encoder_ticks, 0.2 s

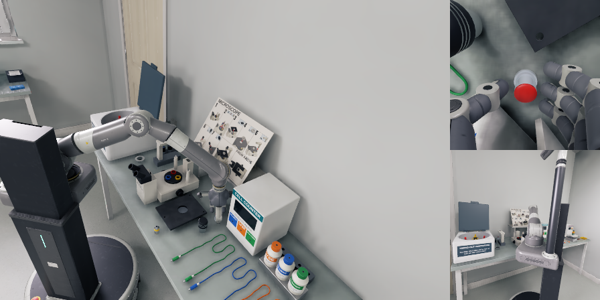R joints 74 57 -19 66 3 64 -123, 134 -717 818, 1 -8 -100, 98 18 0, 44, tips 0 -35 176, 30 33 178, 0 32 178, -30 33 178. Torso joints 699. Base. Camera -810 -751 1844, 83 4 -56, 13 -98 12
2888,2702,1830,2798,2077,2780,650,44,0,-35,176,30,33,178,0,32,178,-30,33,178,699,0,0,2048

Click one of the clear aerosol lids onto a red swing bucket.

2891,2709,1834,2796,2083,2769,652,44,0,-35,176,30,33,178,0,32,178,-30,33,178,699,0,0,2048
